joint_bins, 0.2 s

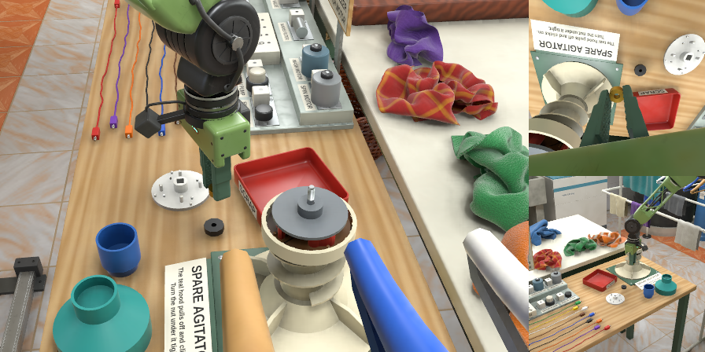R joints -2 34 108 0 37 10, 801 24 136, 0 0 -100, 13 99 0, 20. Torso joints 530. Camera 480 -495 665, 47 61 -64, 79 -61 1

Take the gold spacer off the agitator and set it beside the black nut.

118 135 136 128 113 138 42 128
